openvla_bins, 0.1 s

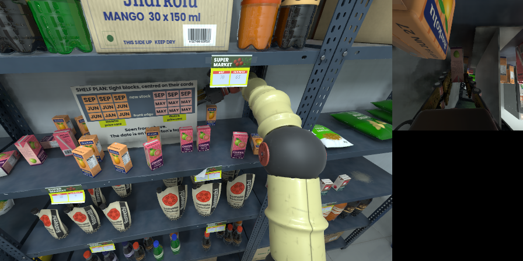R -58 -110 708, -90 35 25, 5 67 -75, 32. Base. Head -10 32. Camera 400, 0 -84 -54

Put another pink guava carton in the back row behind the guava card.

133 126 127 143 129 127 0 128 128 128 128 128
